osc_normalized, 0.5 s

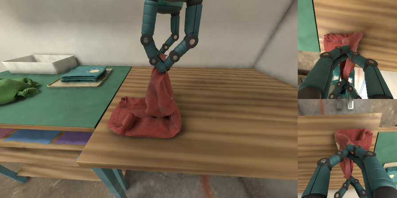R 395 -2 201, 3 5 -100, -6 100 5, 0, tips 0 -6 145, 12 5 147, -12 4 148. L 522 10 199, -1 5 -100, 10 -99 -6, 0, tips 0 6 145, 12 -4 148, -12 -5 147. Base. Head 6 36. Camera 196 9 255, 81 8 -58, 10 -100 0

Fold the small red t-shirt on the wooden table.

[-0.013, 0.292, -0.079, -0.018, 0.000, 0.000, 1.00, 0.000, 0.000, 0.000, 0.000, 0.000, 0.000, 0.000, 0.000, 0.000, -0.017, 0.291, -0.070, -0.016, -0.003, 0.000, 1.00, 0.000, 0.000, 0.000, 0.000, 0.000, 0.000, 0.000, 0.000, 0.000, 0.000, 0.000, 0.000, 0.000, 0.000]
